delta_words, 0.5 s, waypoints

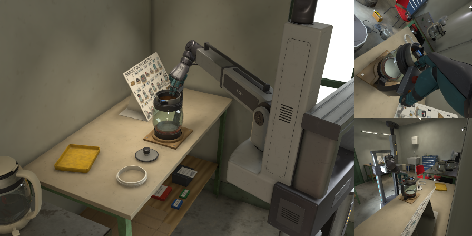R 18 804 1809, -23 97 12, -46 0 -89, 86, tips 15 -5 122, 24 97 121, 7 96 123, -8 29 65, -17 31 57. Base. Camera 1041, 1 47 88, 100 -3 0

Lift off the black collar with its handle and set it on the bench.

R up 6 tipaway 0 close 17t501533499i499485503m499485499r500500497l501500501
